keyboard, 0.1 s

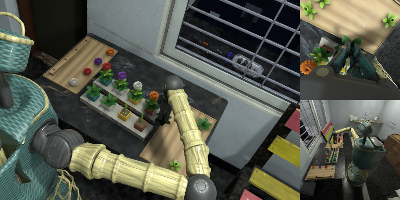R 256 1258 918, 1 100 0, -34 0 -94, 11. Base. Camera 1428, 12 77 62, 99 -15 0

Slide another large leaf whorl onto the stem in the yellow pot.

> a19 r9 w11 q2 x4
